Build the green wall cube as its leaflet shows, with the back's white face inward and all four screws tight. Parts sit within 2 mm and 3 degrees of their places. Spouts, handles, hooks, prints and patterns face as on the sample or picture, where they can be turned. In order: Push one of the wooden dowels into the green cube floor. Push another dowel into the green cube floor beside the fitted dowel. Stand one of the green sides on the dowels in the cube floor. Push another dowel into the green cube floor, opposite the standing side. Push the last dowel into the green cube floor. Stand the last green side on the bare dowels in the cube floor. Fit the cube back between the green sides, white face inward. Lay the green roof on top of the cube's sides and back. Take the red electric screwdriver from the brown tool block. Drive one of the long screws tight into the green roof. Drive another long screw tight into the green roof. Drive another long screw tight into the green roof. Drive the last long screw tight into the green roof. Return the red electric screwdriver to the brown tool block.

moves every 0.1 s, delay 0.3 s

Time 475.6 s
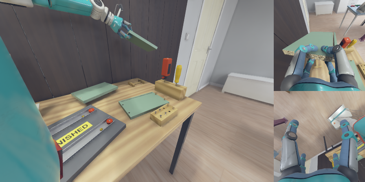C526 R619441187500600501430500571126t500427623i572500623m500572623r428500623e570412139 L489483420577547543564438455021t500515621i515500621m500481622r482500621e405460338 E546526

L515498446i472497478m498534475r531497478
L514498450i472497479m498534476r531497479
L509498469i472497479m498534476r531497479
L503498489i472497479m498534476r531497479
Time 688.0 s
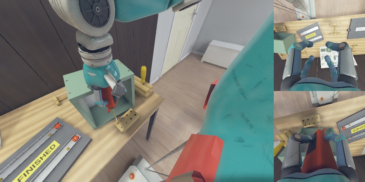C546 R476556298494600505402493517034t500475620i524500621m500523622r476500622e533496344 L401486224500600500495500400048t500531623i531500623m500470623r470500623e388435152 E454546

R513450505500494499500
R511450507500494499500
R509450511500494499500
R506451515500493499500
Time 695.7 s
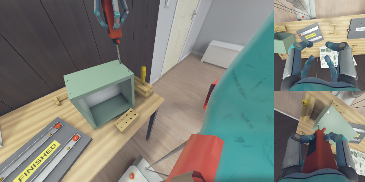C546 R477519349495600500413495452034t500476620i524500620m500523622r476500621e552471353 L401486224500600500495500400048t500531623i531500623m500470623r470500623e388435153 E454546

hold
hold
hold
R502519501
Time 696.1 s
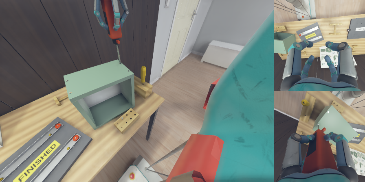C546 R477519349495600500413495451034t500476620i524500620m500523622r476500621e552471353 L401486224500600500495500400048t500531623i531500623m500470623r470500623e388435153 E454546

hold
hold
hold
hold
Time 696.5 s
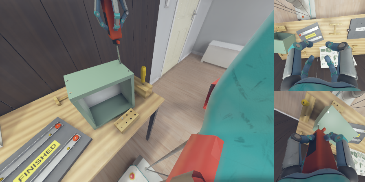C546 R477519349495600500413495451034t500476619i524500620m500523622r476500621e552472353 L401486224500600500495500400048t500531623i531500623m500470623r470500623e388435153 E454546

R503519501
hold
hold
hold
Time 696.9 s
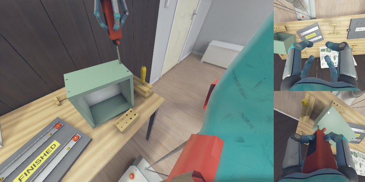C546 R477519349495600500413495452034t500476619i524500620m500523622r476500621e552472353 L401486224500600500495500400048t500531623i531500623m500470623r470500623e388435153 E454546

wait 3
R503512501499500499500
R503506501
R502499501
R502491499
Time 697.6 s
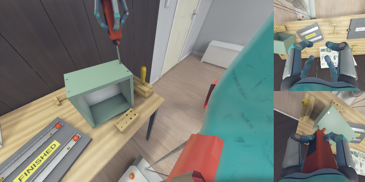C546 R477519349495600500412495452034t500476619i523500620m500523622r476500622e552472353 L401486224500600500495500400048t500531623i531500623m500470623r470500623e388435153 E454546

R503481493500502500500
R505475483500503501500
R509482467500507501500
R511492453500510501500
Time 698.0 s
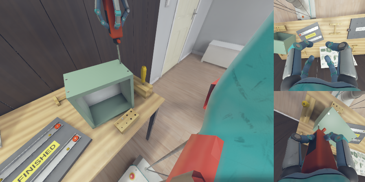C546 R478517348496600499412496452034t500475620i524500620m500523622r476500622e553471352 L401486224500600499495500400048t500531623i531500623m500470623r470500623e389435152 E454546

R511499446500512501500
R509503444500512501500
R508509444500512500500
R506514447501513500500
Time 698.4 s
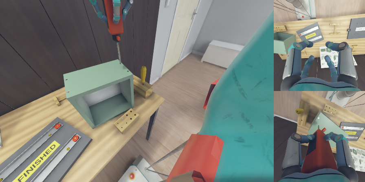C546 R482512333494600500408495462034t500475620i524500620m500523622r476500622e554468352 L401486224500600500495500400048t500531623i531500623m500470623r470500623e388435152 E454546

R505521451501514500500
R503528455500515501500
R501538462500515501500
R499544472500515501500
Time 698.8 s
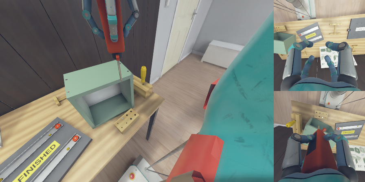C546 R485518310494600503402495480034t500475620i524500620m500523622r476500622e547472352 L401486224500600500495500400048t500531623i531500623m500470623r470500623e388435152 E454546

R497549486500514501500
R496551498500513501500
R496547508500511500500
R496541513500509500500e510519496
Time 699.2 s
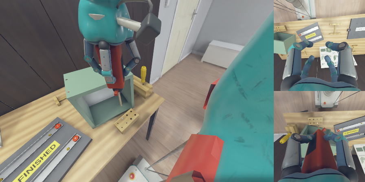C546 R485535296494600504400494502034t500475620i524500620m500523622r476500622e537484348 L401486224500600500495500400048t500531623i531500623m500470623r470500623e388435152 E454546

R496538516500507501500e511514497
R496534516501506501500
R498519511
R500505503500501500500
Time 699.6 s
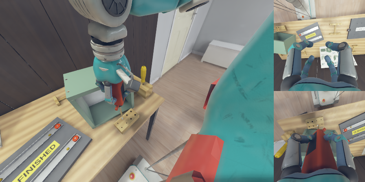C546 R482553299494600505401493516034t500475620i524500620m500523622r476500622e539496345 L401486224500600500495500400048t500531623i531500623m500470623r470500623e388435152 E454546

hold
hold
hold
hold
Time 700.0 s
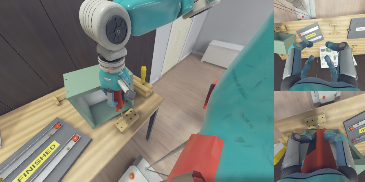C546 R481563303494600506403493521034t500475620i524500620m500523622r476500622e542500344 L401486224500600500495500400048t500531623i531500623m500470623r470500623e388435152 E454546

hold
R501497499
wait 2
R500497500
hold
R500502500
R500509500501500501500
R500511500
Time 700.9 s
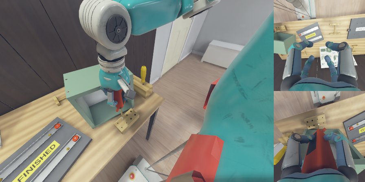C546 R481563303494600506403493521034t500475620i524500620m500523622r476500622e542500344 L401486224500600500495500400048t500531623i531500623m500470623r470500623e388435152 E454546

R500508500
R500505500
R501504499
R501505499
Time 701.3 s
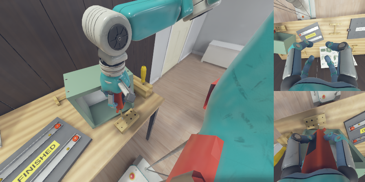C546 R481566304493600507403492521034t500475620i524500620m500523622r476500622e542502343 L401486224500600500495500400048t500531623i531500623m500470623r470500623e388435152 E454546

R501505499
R501505500
hold
R502502500
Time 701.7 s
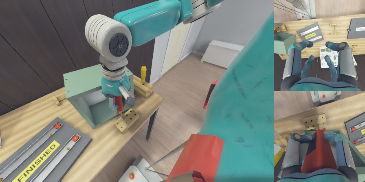C546 R481569304493600507403491521034t500475620i524500620m500523622r476500622e542503343 L401486224500600500495500400048t500531623i531500623m500470623r470500623e388435152 E454546

R502497500
R502492501
R501486500
R500482499
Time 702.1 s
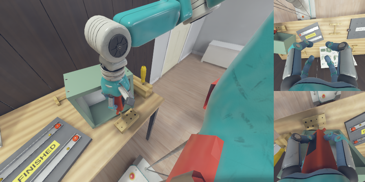C546 R480569304493599507403491521034t500475620i524500620m500523622r476500622e542503343 L401486224500600500495500400048t500531623i531500623m500470623r470500623e388435152 E454546

R500481499
R500479500
R501477500
R501480499
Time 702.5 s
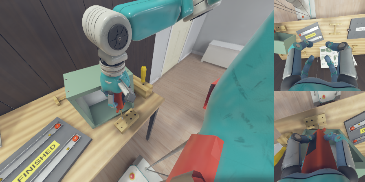C546 R481565304493600507403492521034t500475620i524500620m500523622r476500622e542501344 L401486224500600500495500400048t500531623i531500623m500470623r470500623e388435152 E454546

R500488499
hold
hold
hold
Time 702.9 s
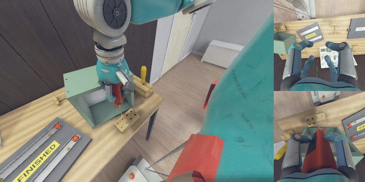C546 R481557304493600507403492521034t500475620i524500620m500523622r476500622e541497345 L401486224500600500495500400048t500531623i531500623m500470623r470500623e388435152 E454546

hold
R495482488500494500500
R489465477500487500500
R483456475500485499500
R480456480499486499500
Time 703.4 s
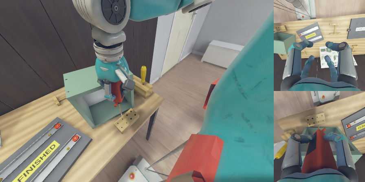C546 R481556304493600507403492521034t500475620i524500620m500523622r476500622e541497345 L401486224500600500495500400048t500531623i531500623m500470623r470500623e388435152 E454546

R478455486499487499500
R477455490500488499500
R474455494500488499500
R471456497499488500500
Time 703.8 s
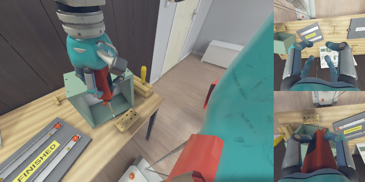C546 R474540295493600505400493502034t500475620i524500620m500523622r476500622e529490344 L401486224500600500495500400048t500531623i531500623m500470623r470500623e389435152 E454546

R470458501499487500500
R469460506500487499500
R467463511500486499500
R465468516499485499500
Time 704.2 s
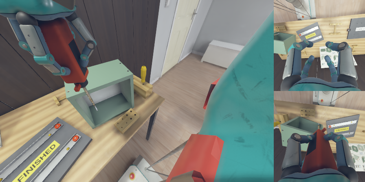C546 R463522292493600503402494484034t500475620i524500621m500523622r476500622e517479342 L401486224500600500495500400048t500531623i531500623m500470623r470500623e389435152 E454546

R467478520499486500500
R472487522500487500500
R484493514500492500500
R496496504
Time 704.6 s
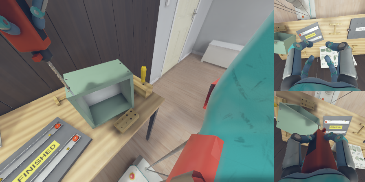C546 R449507296495600500407495464034t500475620i524500620m500523622r476500622e509469338 L401486224500600500495500400048t500531623i531500623m500470623r470500623e388435152 E454546

Ri452500450r550500447
R502498499
hold
hold
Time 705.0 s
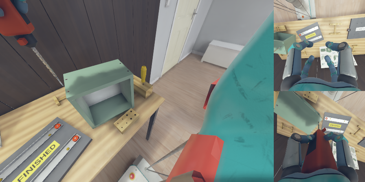C546 R441504302495600499412495453034t500475620i524500621m500523622r476500622e506466336 L401486224500600500495500400048t500531623i531500623m500470623r470500623e389435152 E454546

hold
R501498499
hold
hold
R502504499
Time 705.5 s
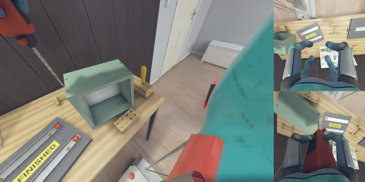C546 R441504302495600499412495453034t500475620i524500620m500523622r476500622e506467336 L401486224500600500495500400048t500531623i531500623m500470623r470500623e388435152 E454546

R503510499
R503511500
R502508500
R501507499
R501506499
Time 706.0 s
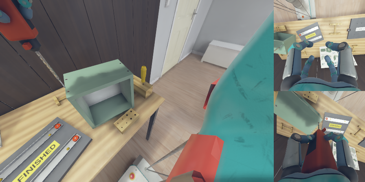C546 R441507302495600499412495453034t500475620i524500620m500523622r476500622e507468336 L401486224500600500495500400048t500531623i531500623m500470623r470500623e388435152 E454546

R501506499
R501507499
R501507499
R501506499e500501500
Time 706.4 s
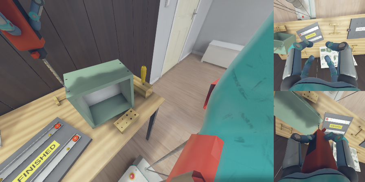C546 R442511303495600499412495453034t500475620i524500620m500523622r476500622e507471337 L401486224500600500495500400048t500531623i531500623m500470623r470500623e388435152 E454546

R501503499e501498501
Re500500500
hold
hold
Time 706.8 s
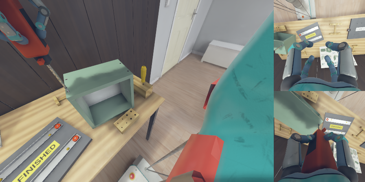C546 R441515302495600499412495453034t500475620i524500620m500523622r476500622e508472337 L401486224500600500495500400048t500531623i531500623m500470623r470500623e388435152 E454546

hold
hold
hold
hold
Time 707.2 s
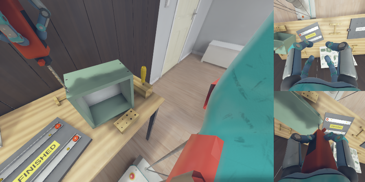C546 R442515303495600499412495453034t500475620i524500620m500523622r476500622e508472337 L401486224500600500495500400048t500531623i531500623m500470623r470500623e388435152 E454546

hold
R500505499
R500511499
R501516500
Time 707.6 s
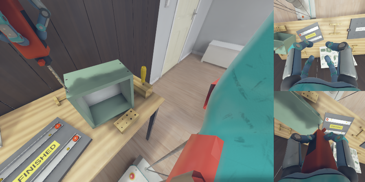C546 R442515303495600499412495453034t500475620i524500620m500523622r476500622e508472337 L401486224500600500495500400048t500531623i531500623m500470623r470500623e388435152 E454546

R501520501
R501520501500500499500t500540470i452500452
R501518502
hold
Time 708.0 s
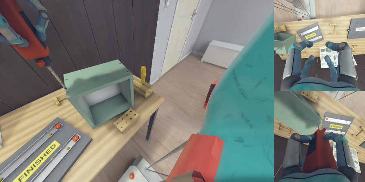C546 R441516302494600499412494452034t500475620i524500620m500523622r476500621e507473337 L401486224500600500495500400048t500531623i531500623m500470623r470500623e388435153 E454546

hold
hold
hold
hold
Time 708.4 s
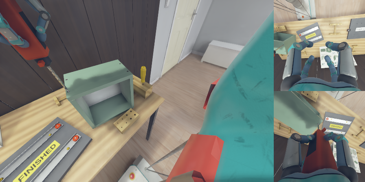C546 R441516302493600500413494452034t500476620i524500620m500523622r476500621e507473337 L401486224500600500495500400048t500531623i531500623m500470623r470500623e388435153 E454546

hold
R501517501
hold
R501517501
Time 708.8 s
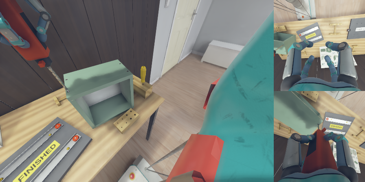C546 R441516303494600500413494452034t500476620i524500620m500523622r476500621e507473337 L401486224500600500495500400048t500531623i531500623m500470623r470500623e388435153 E454546

R501517502
hold
R501517502
hold
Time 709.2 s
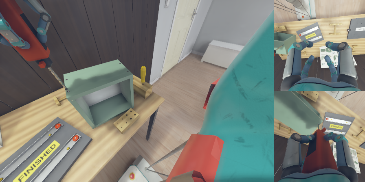C546 R441516302494600500413494452034t500476620i524500620m500523622r476500621e507473337 L401486224500600500495500400048t500531623i531500623m500470623r470500623e388435153 E454546

R501517501
hold
R502517502
R502517502
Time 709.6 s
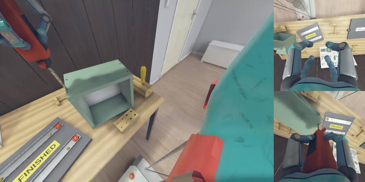C546 R441517302494600500413494451034t500476620i524500620m500523622r476500621e507474337 L401486224500600500495500400048t500531623i531500623m500470623r470500623e388435153 E454546

R501517502
R501517502
R501517501
hold
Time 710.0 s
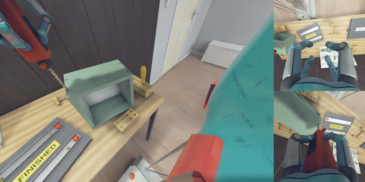C546 R441517302494600500413494451034t500476620i524500620m500523622r476500621e507474337 L401486224500600500495500400048t500531623i531500623m500470623r470500623e388435153 E454546

R502517502
R502518502
hold
hold
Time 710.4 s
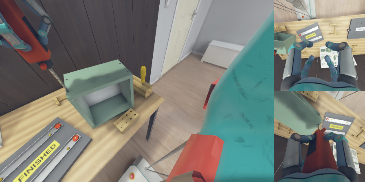C546 R441518302494600500413494451034t500476620i524500620m500523622r476500621e507474337 L401486224500600500495500400048t500531623i531500623m500470623r470500623e388435153 E454546

R501517502
R501517502
hold
R501517502
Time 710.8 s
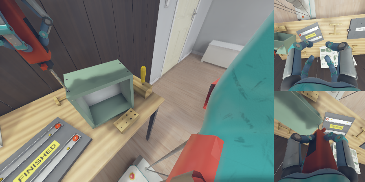C546 R441518302494600500413494451034t500476620i524500620m500523622r476500621e507474337 L401486224500600500495500400048t500531623i531500623m500470623r470500623e388435153 E454546

R501518502
hold
hold
hold
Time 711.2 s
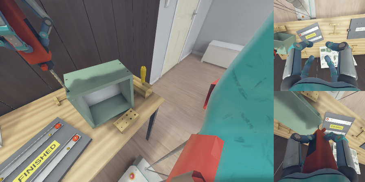C546 R441518302494600500413494451034t500476620i524500620m500523622r476500621e507474337 L401486224500600500495500400048t500531623i531500623m500470623r470500623e388435153 E454546

hold
R501517501
R501518501
hold
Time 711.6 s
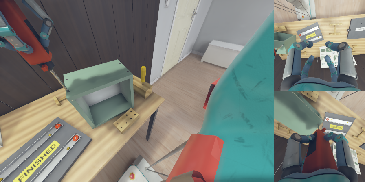C546 R440519302494600500413494451034t500476620i524500620m500523622r476500621e507475337 L401486224500600500495500400048t500531623i531500623m500470623r470500623e388435153 E454546

R502517502
hold
R501517502
R501517502
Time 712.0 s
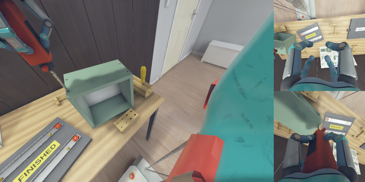C546 R440519302494600500413494451034t500476620i524500620m500523622r476500621e507475337 L401486224500600500495500400048t500531623i531500623m500470623r470500623e388435153 E454546

hold
R502517502
hold
hold
